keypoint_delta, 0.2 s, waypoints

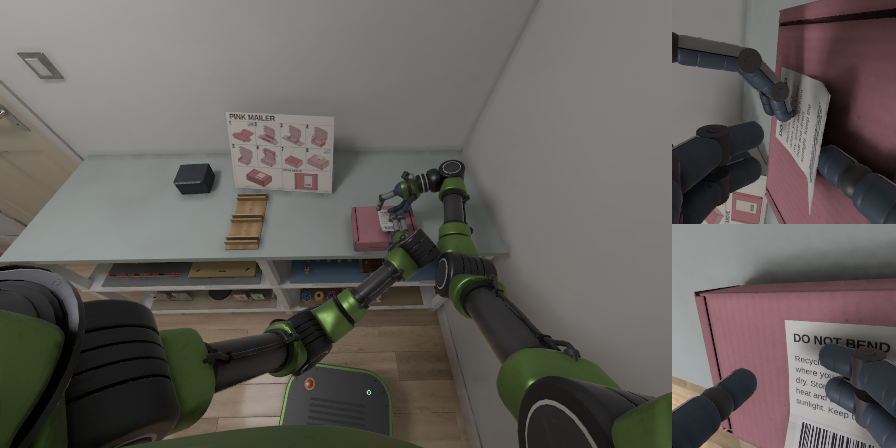R 175 683 550, -52 86 -1, 85 52 5, 39, tips 0 -25 146, 12 29 148, -12 32 149. L 195 681 477, -3 40 91, 2 91 -40, 31, tips 0 27 145, 12 -20 147, -12 -20 146. Base. Head 7 54. Camera 1586, 0 81 58, 100 0 0

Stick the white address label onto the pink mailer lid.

R501499486504502500494497499t500500500i500496499m500493498 L500500499500504498500496502t500502500i500500500m500500500 B500500500 E499500
